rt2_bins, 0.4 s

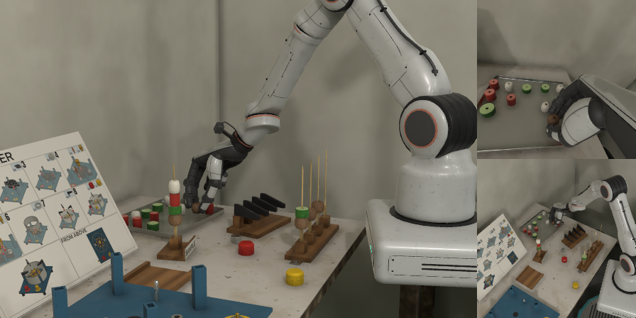R 605 -371 35, 24 24 -94, 71 -71 0, 21, tips 21 45 177, 34 88 178, 9 88 178, -14 58 86, -31 57 78. Base. Camera 278 1291 522, 13 -97 -21, -99 -13 0

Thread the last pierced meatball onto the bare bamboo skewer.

0 106 133 171 127 127 161 243 128 128 128 128 128 128 128 128 128 128 128 128 128 128 128 128 128 128
